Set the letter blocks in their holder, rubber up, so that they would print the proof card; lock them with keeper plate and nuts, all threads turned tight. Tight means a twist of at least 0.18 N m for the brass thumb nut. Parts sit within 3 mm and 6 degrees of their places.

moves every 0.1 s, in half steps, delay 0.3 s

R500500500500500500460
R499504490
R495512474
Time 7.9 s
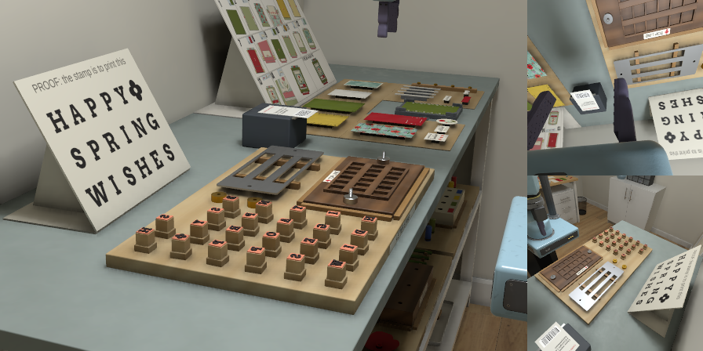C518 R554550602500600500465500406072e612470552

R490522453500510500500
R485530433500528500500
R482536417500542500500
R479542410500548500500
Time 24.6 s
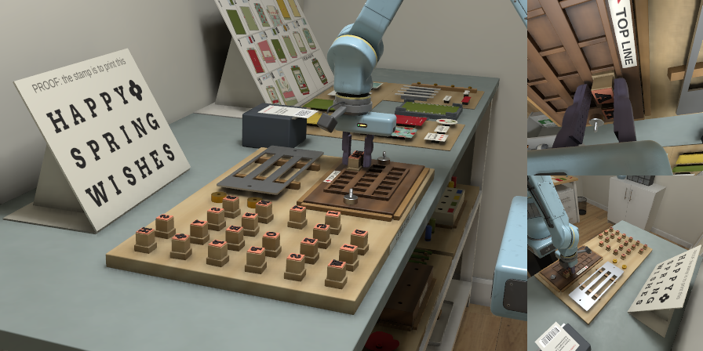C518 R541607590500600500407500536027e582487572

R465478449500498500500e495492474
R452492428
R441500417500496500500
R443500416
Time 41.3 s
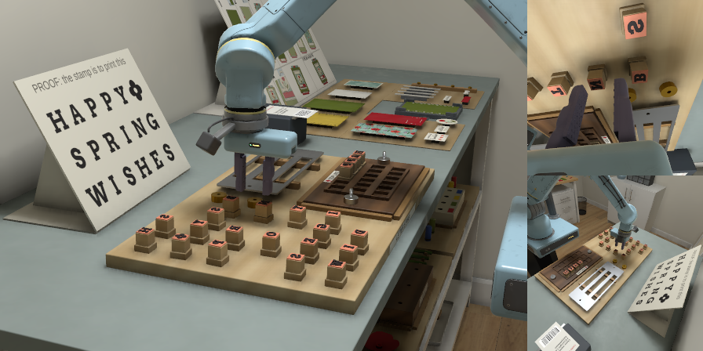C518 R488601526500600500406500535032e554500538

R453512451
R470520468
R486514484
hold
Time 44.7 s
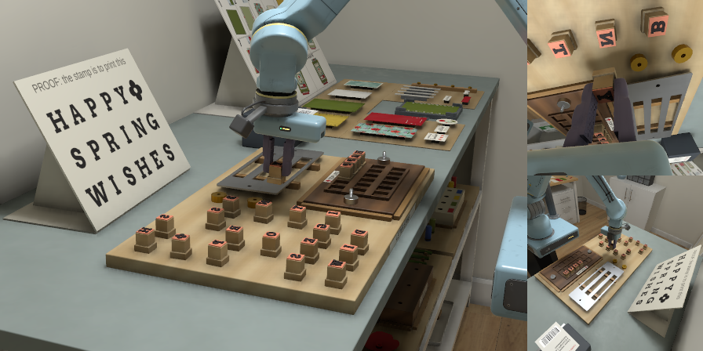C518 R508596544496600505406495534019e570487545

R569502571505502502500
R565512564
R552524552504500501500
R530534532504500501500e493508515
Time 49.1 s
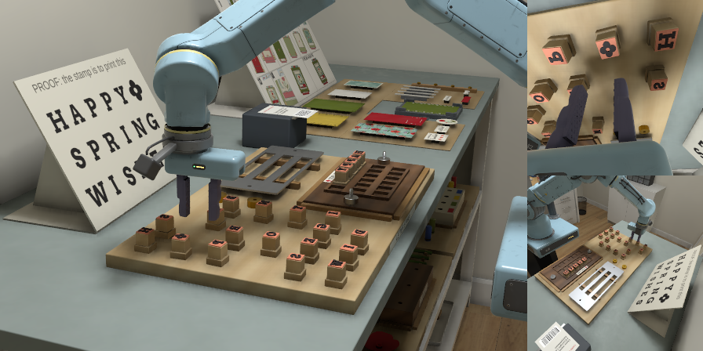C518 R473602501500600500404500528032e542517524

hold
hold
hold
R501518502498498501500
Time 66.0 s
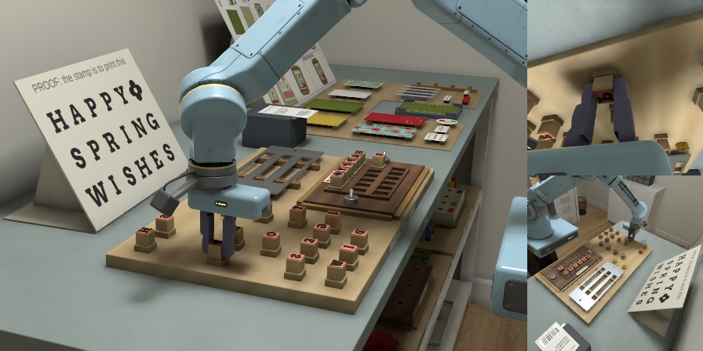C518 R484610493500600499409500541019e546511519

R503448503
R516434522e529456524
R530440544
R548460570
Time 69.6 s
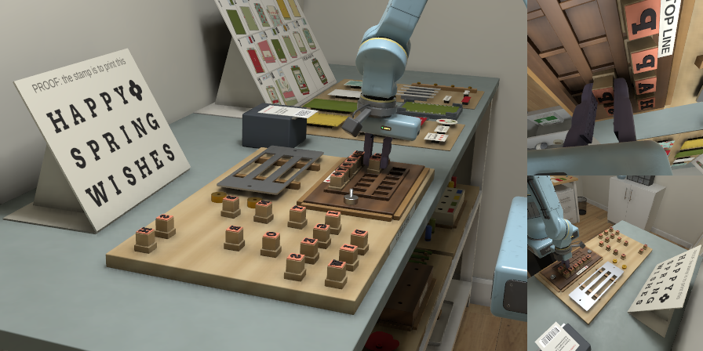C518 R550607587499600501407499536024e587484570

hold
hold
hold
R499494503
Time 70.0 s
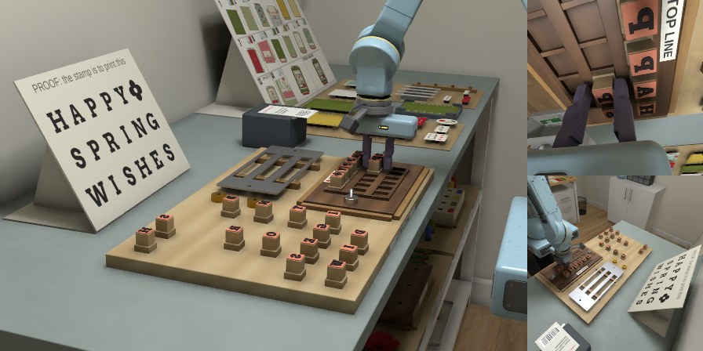C518 R550607586500600500407500536027e588485572

R496486499
R487474488
R477470472
R459478449
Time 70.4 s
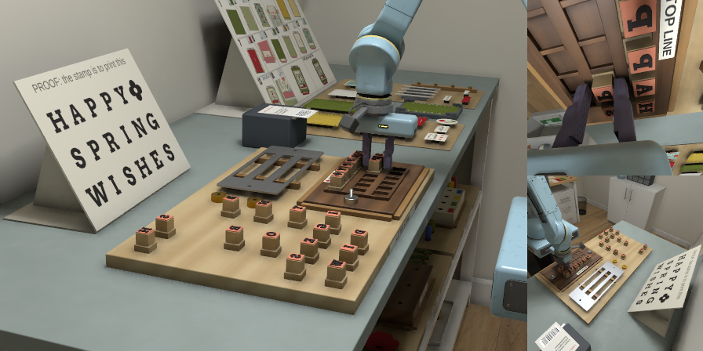C518 R549605587500600500407500536027e589484571

R443492427500500500505
R435500417e460506465
R435500417
R436500419
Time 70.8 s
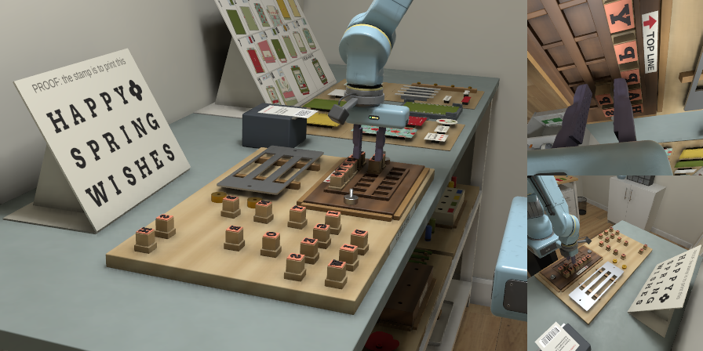C518 R539601573500600500407500536031e586482564

R434500415
R434500415
R434500415500498500500
R434500415
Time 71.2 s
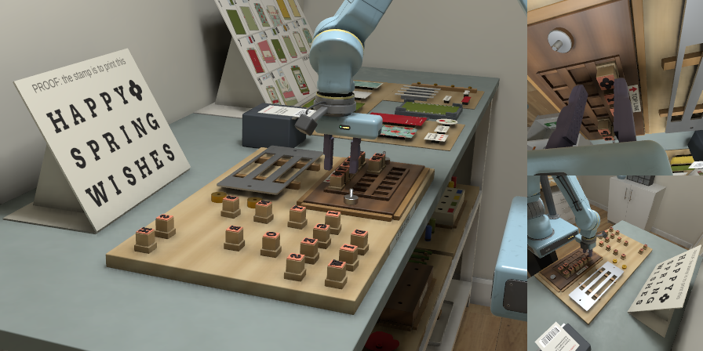C518 R527601557500600500407500536032e576485555

R435500417e460524463
R435500417e460526465
R434500415
R437500416
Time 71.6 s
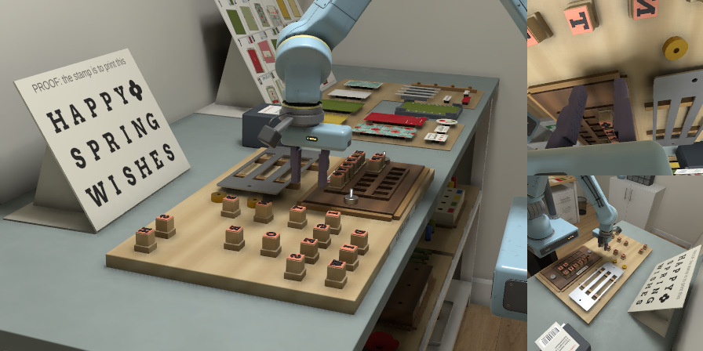C518 R513601539500600500406500535032e567489546

R435502417
R438502420
R445504428
R458510447
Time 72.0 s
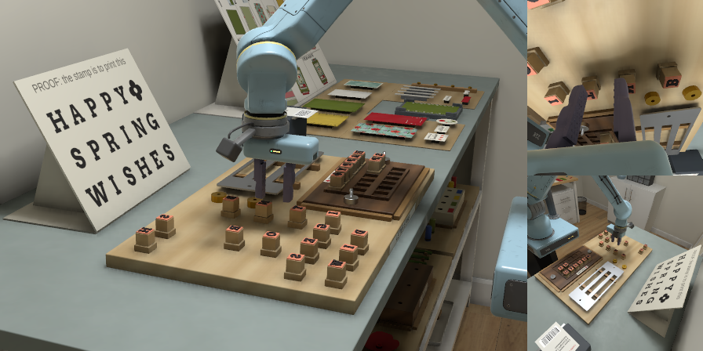C518 R498601520500600500406500535032e558496536

R470516464
R486512484
hold
R500500500
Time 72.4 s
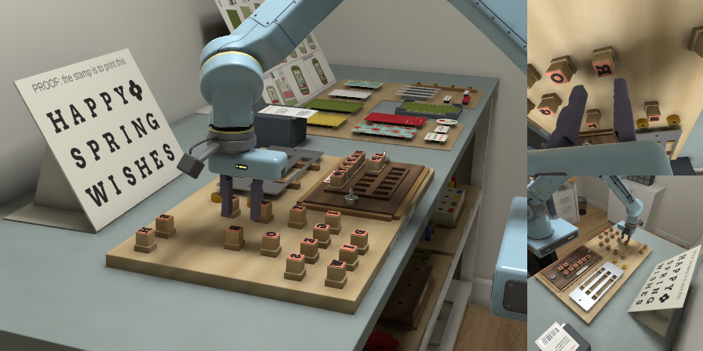C518 R489603508500600500406500535032e551503528

hold
R500502500500498500500
R503516501
R504530499501498502496e489512506
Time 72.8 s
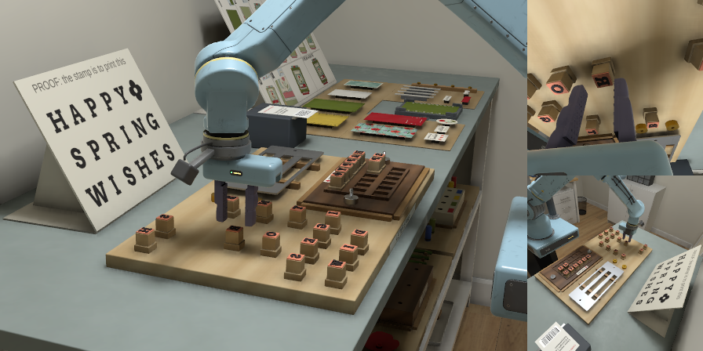C518 R488604507500600500406500535032e551504528

R504530499e489512506
R504520501498500501500e494508502
R504510499e497504499
R502502499500500500500e498500501
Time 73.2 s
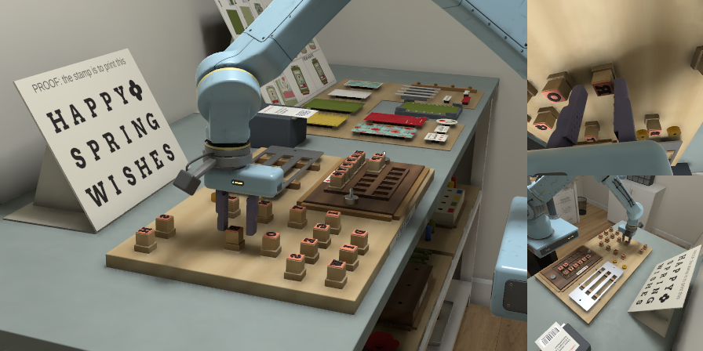C518 R489609507499600500406499534028e549506528

hold
R500500500500500500488
hold
hold
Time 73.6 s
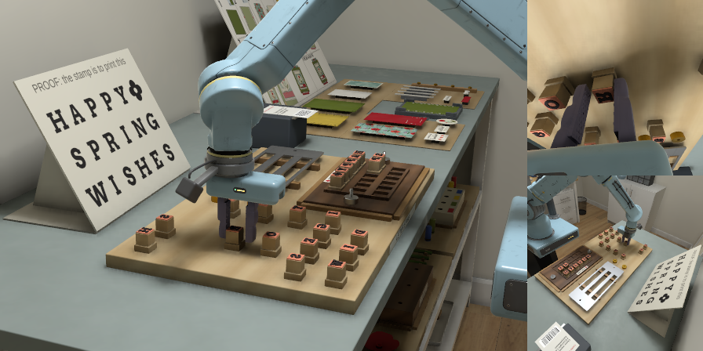C518 R489610507499600500406499534028e549506529

hold
hold
R500500500500500500496
hold
hold
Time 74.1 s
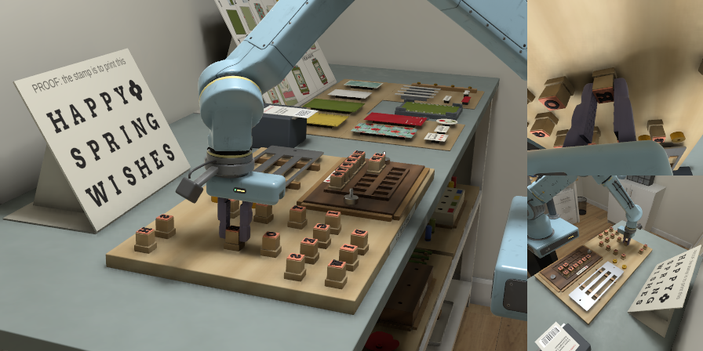C518 R489610507499600500406499534019e549506528

R500476500
R501452504
R515436518
R530440536
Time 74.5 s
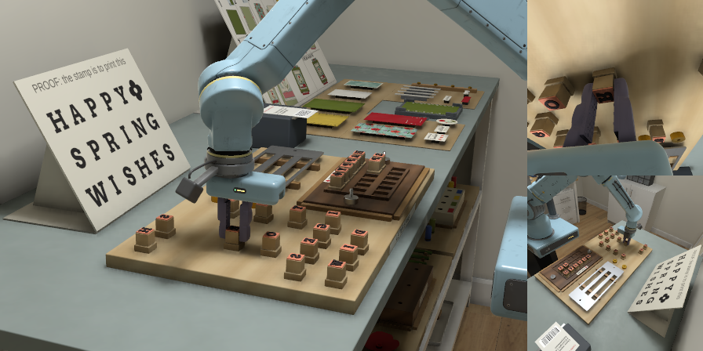C518 R489606507499600500406499534019e549505529

R545460556
R557486571502500499500
R564498579504502501500
R564498579
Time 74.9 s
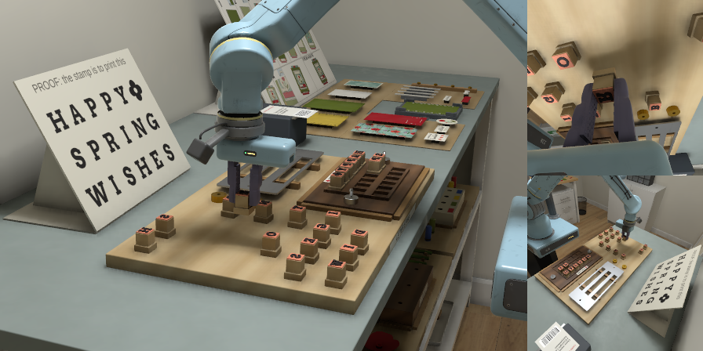C518 R495596514499600500406499534019e558496533

R564500581504500501500e545468537
R564500581505500502500e544472535
R564500579505500502500
R564500581504502501500
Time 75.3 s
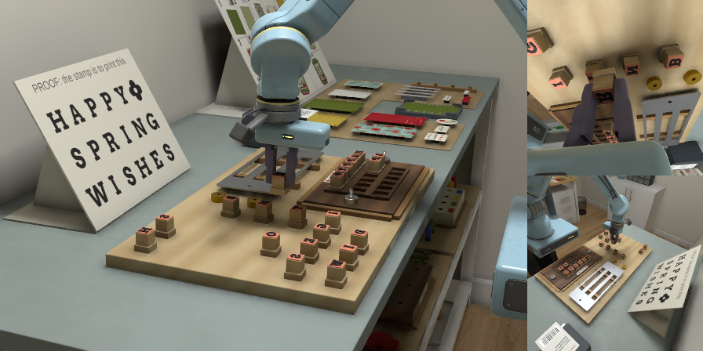C518 R509596532498600502406497534019e568488541

R564500581504502501500
R564500579505500502500
R563500578505500502500
R564500579504502501500
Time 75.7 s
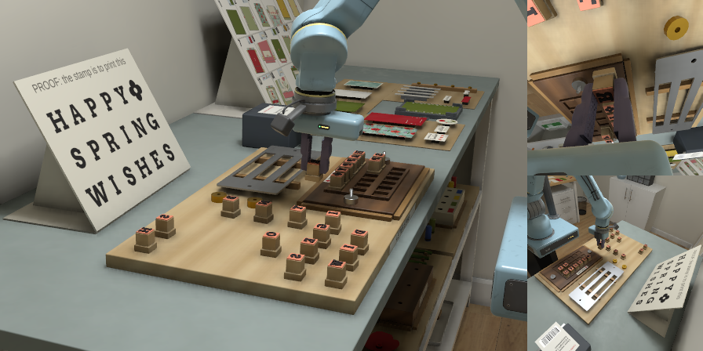C518 R525596552496600506406494535019e578482547

R564498581504502501500
R561502578505500502500
R555514568504500501500e523498530
R545524556504502501500e507506532
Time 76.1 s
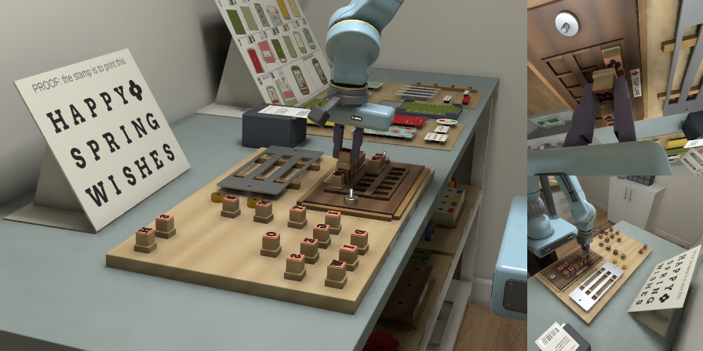C518 R537596567495599509407492535019e586479552

R527534535e486512522
R511536513
R503524503
R500506500
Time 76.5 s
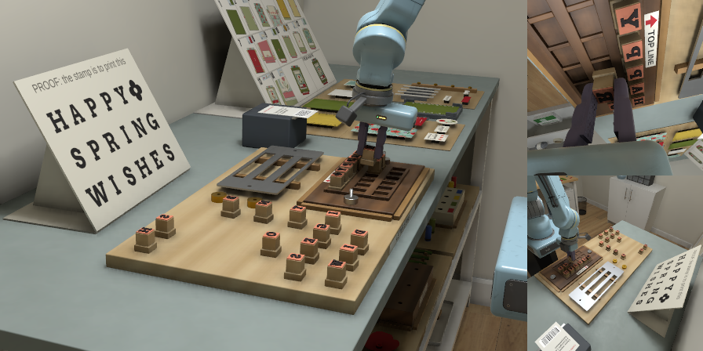C518 R547602580494599512407490535019e588479558

hold
hold
R500506500
R500510500
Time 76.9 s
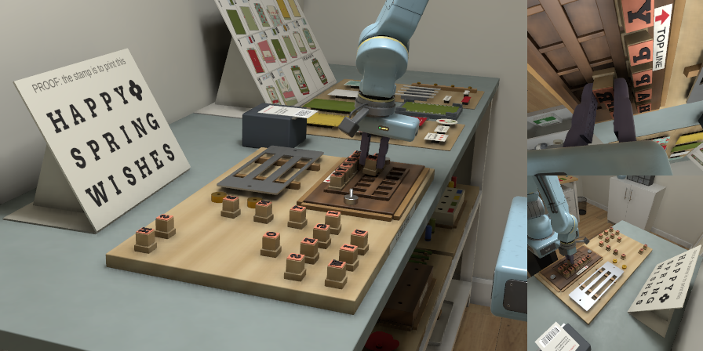C518 R547604580494599512407490535019e586481559

R499508498
R501506496497500499500
R502510499485500493500
R499512503475500490510e507518563
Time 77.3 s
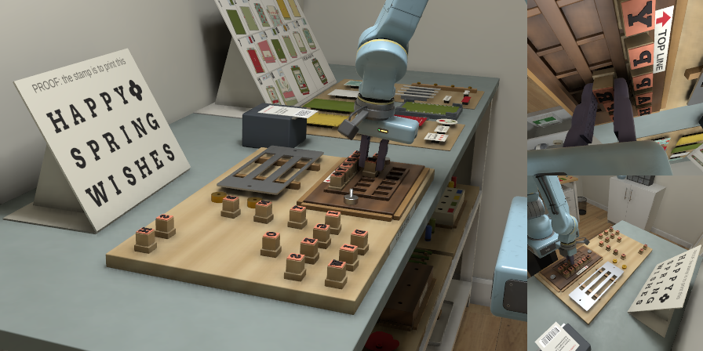C518 R547605580494599512407490535019e584482559

R499508503481500494508
hold
R500500500
hold
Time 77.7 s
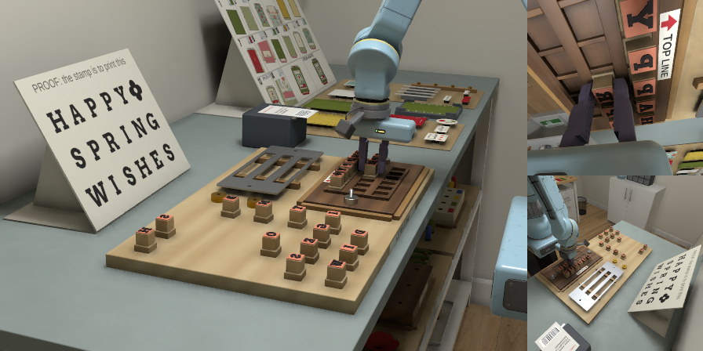C518 R547607580499600500407499536027e585484568

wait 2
R498494501
R496484499
R492474488
R488470470500500500505
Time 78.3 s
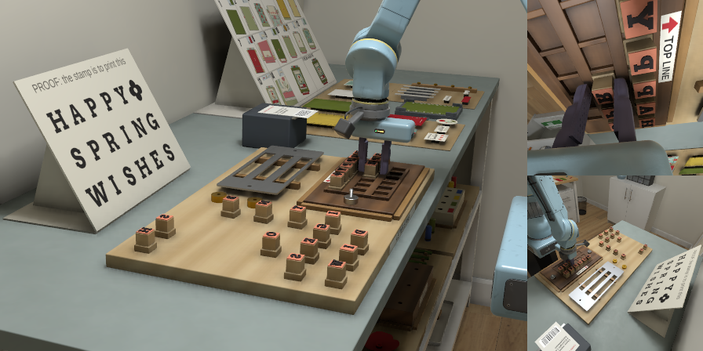C518 R547607580499600499407500536027e586484568

R478480444500498500500
R468492420500496500500
R464498409502494499500
R463500407502494499500
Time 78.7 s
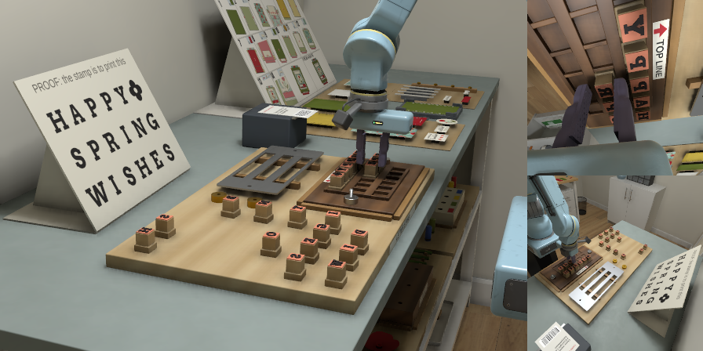C518 R545601575499600499407499536032e587481563

R464500409500494500500
R464500409
R463500407500494500500e474508461
R464500409500494500500
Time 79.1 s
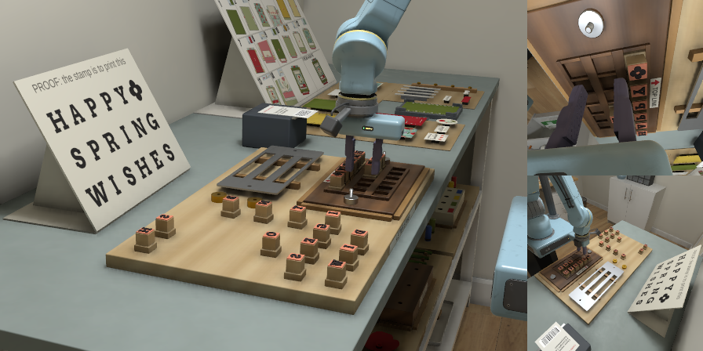C518 R537601556499600500405499532032e581481551

R466502414500494500500
R469504422
R475510441500498500500
R484516461
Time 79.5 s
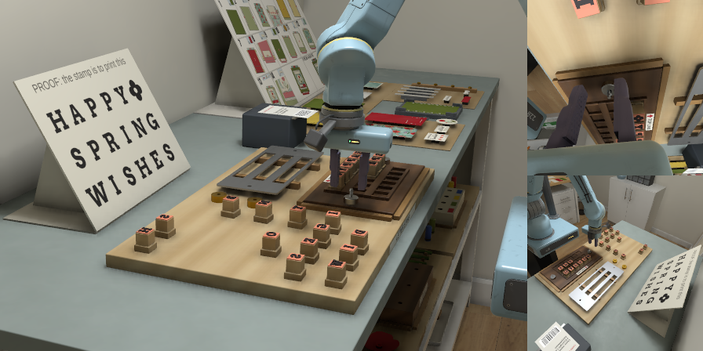C518 R529601536500600500404500528032e575483542

R493512481498498501500
hold
hold
hold
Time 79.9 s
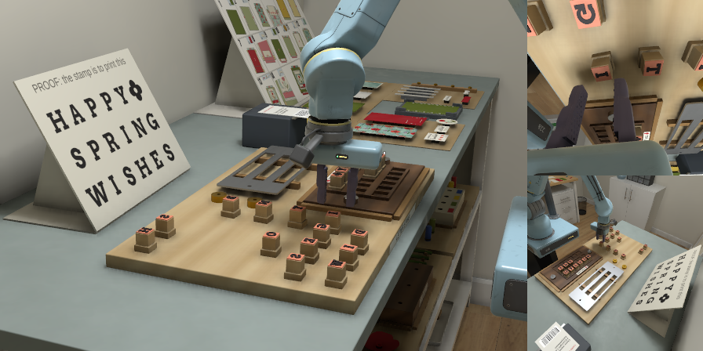C518 R525604524500600500403500526032e570486536

R502516499500504500500
R504532501500506500496
R504532501
R504520501
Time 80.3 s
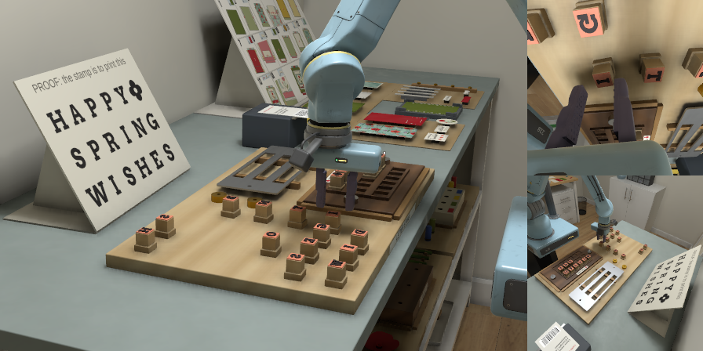C518 R525604524500600500404500526032e569486536

R502508499
hold
hold
R500500500500500500488
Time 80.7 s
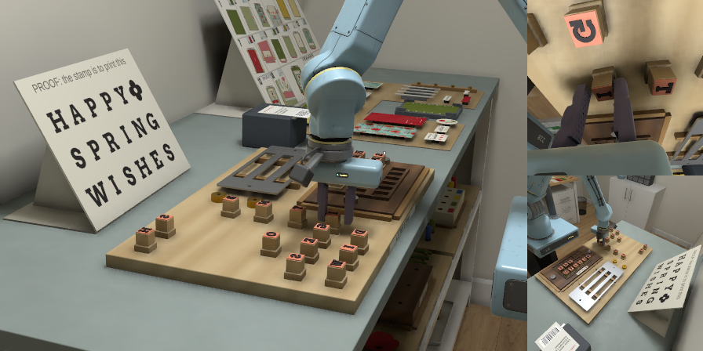C518 R526610524500600500404500529028e566489536

hold
hold
hold
hold
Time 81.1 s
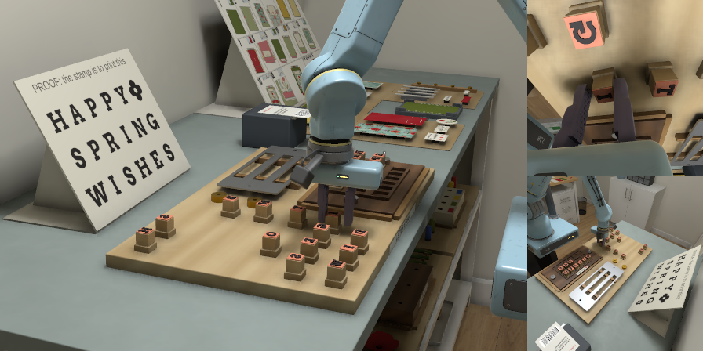C518 R526610524500600500404500529019e566489536

R500500500500500500496
hold
hold
R500476500
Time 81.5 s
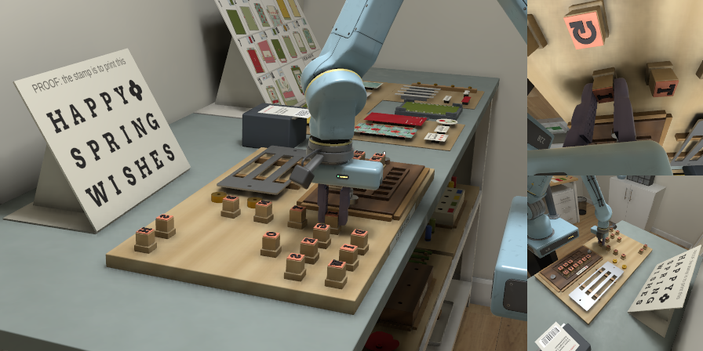C518 R526610524500600500404500529019e566489536

R501450504
R510436524
R520438550503502501500
R529460577505504502500
R537486593505504502500e541482539
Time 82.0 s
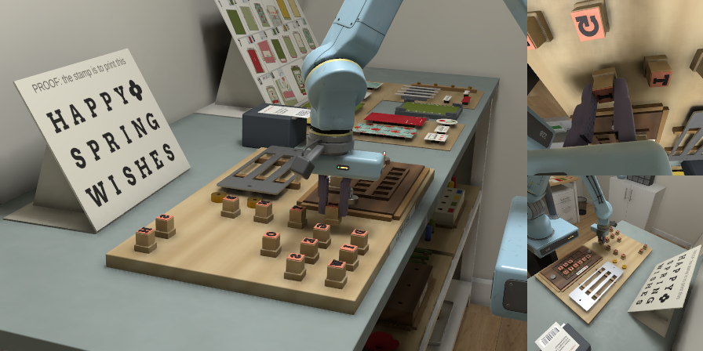C518 R526603525499600500404500528019e573484537

R538500603505504502500
R541500604508504504500
R539500601508504504500
R539502599508504504500
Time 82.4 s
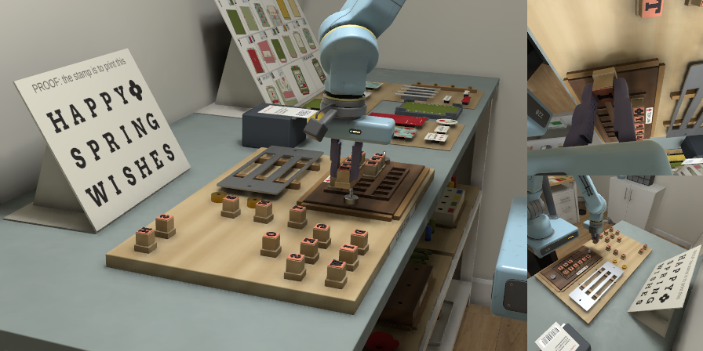C518 R533596542498600503405497531019e583479545

R534510592508506504500
R528522573507504502500
R516534545505502502500
R507538521504502501500
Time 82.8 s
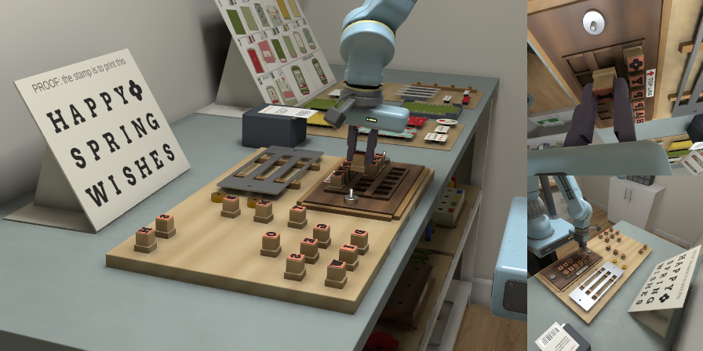C518 R541596565495600508406492533019e588478551

R503524503503502501500
hold
R500500500
hold
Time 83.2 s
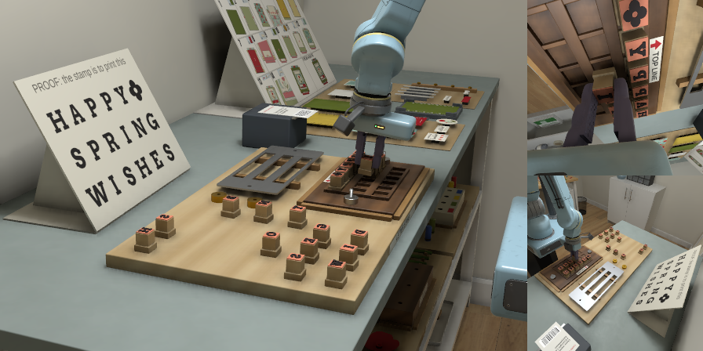C518 R544604573494599512407490535019e583480553

hold
R502504499
R502510499501500497500
R501510497499500498500
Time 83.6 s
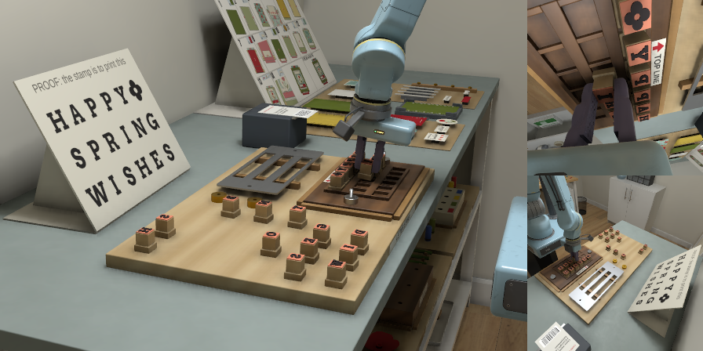C518 R544604573493599512407489535019e583481553

R501506497495500498500
R503508501485500493500
R499512504477500489510
R499508503483500493508
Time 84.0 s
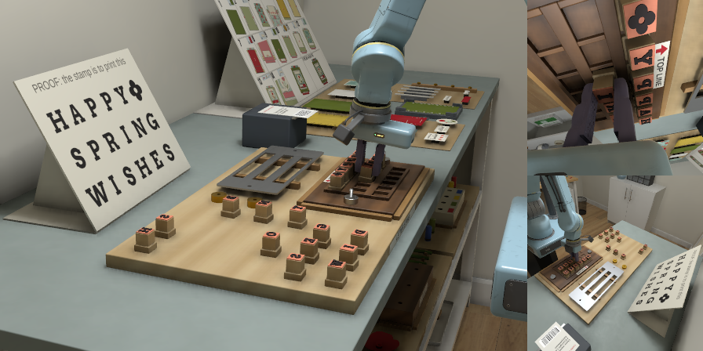C518 R545605573494599512407490535019e582482555

R500502500
hold
hold
hold
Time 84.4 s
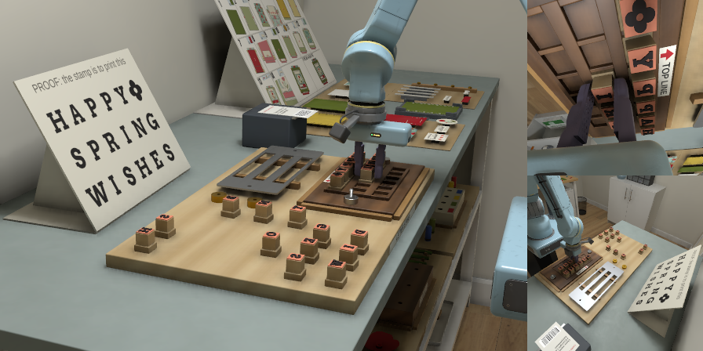C518 R545607573500600500407500536027e583484564

hold
hold
R498494501
R496484499
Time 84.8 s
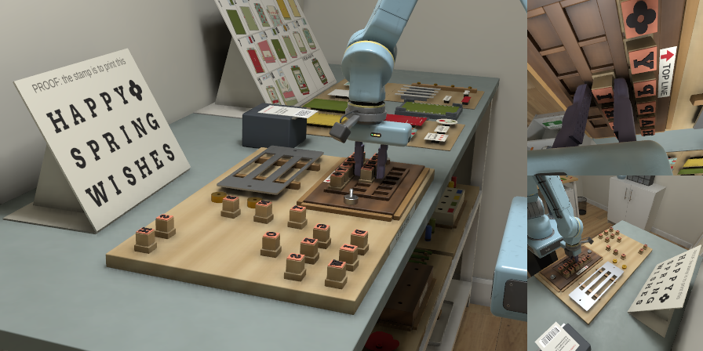C518 R545607573499600500407500536027e583484564

R487474492
R474470479500502500505
R455480461
R434492445500502500500
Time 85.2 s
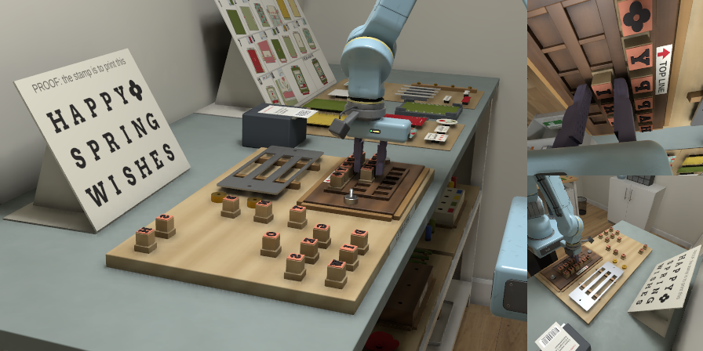C518 R543604573499600500407500536027e585483562

R425500437500504500500
R424500435500504500500
R427500436500504500500
R425500437500504500500
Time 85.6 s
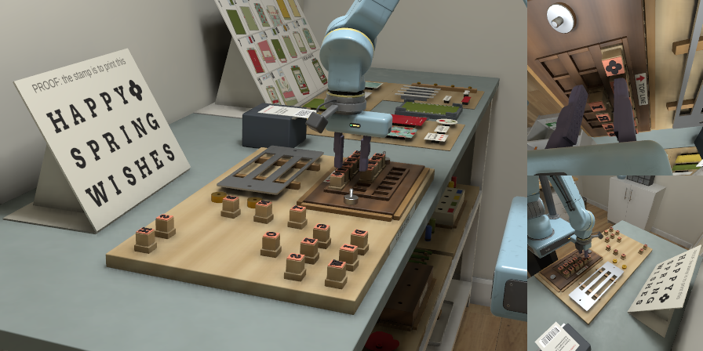C518 R530601562500600500407500538032e579484556

R425500437500504500500
R425500437
R430502440500502500500
R437504446500504500500
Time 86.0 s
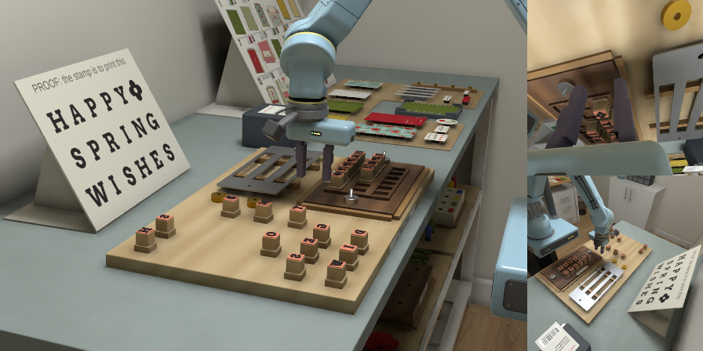C518 R514601547500600500409500541032e568489548

R452512460
R470516474e475522494
R485512488
hold
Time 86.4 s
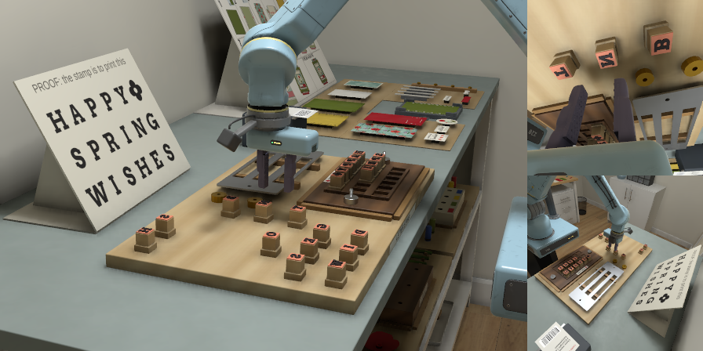C518 R501602536501600500410501543032e560495541

hold
hold
R502516499
R504532499501500502496
R504532499
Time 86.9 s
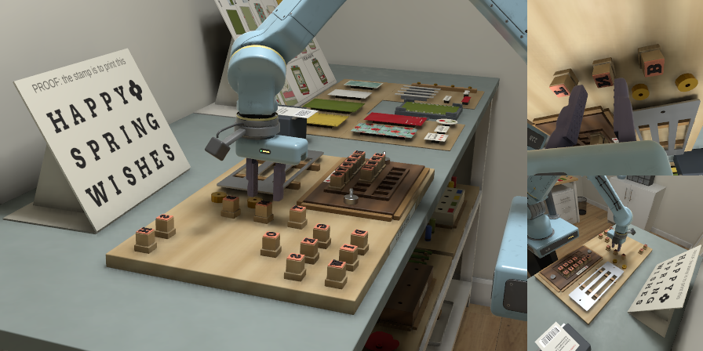C518 R499604534500600500410500543032e558497541

R504520499
hold
R502502499
R500500500500500500488
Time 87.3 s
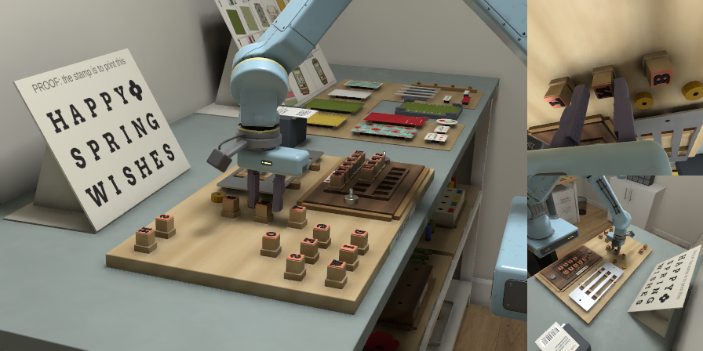C518 R499609534499600500410499543028e555499541

hold
R500500500
hold
hold
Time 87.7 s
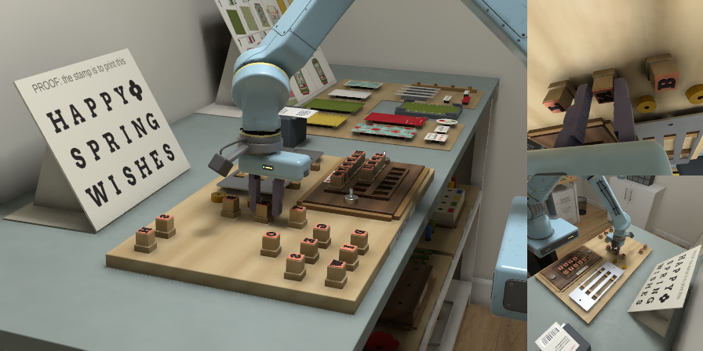C518 R500610534500600500410499543019e555499541

R500500500500500500496
hold
hold
R500476500
R503450503
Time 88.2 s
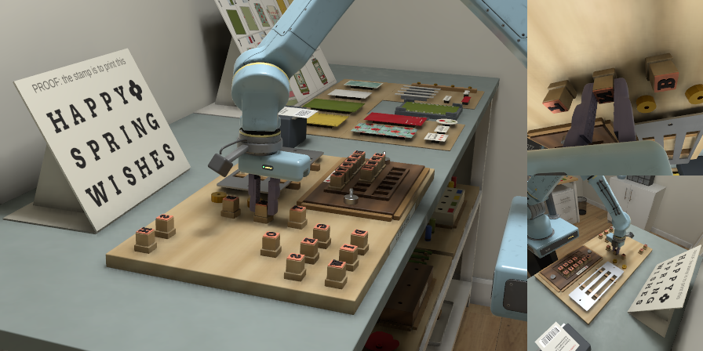C518 R500610534500600500410499543019e555499541

R522434516
R543438534503498501500
R566460551504498501500
R582486560505498502500
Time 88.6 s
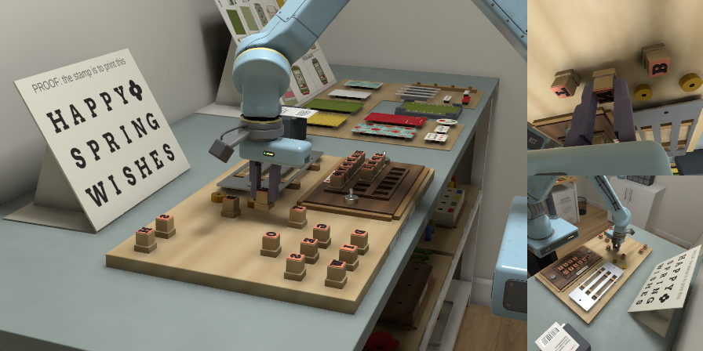C518 R502601535499600500410499543019e561494541

R587500567507496502500
R589500566507496502500e555468523
R586500565507496502500
R587502567507496502500
